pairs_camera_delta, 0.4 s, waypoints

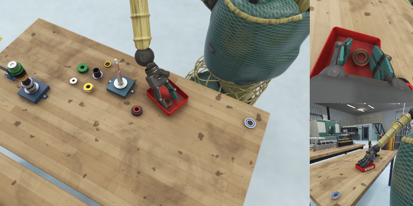R 65 -13 1075, 48 83 28, -77 55 -32, 59. Camera 966, 1 -49 -87

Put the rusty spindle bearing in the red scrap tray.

position x=+1 y=-15 z=-26 rotation rx=+0.0 ry=+0.1 rz=+0.2 grip=-1
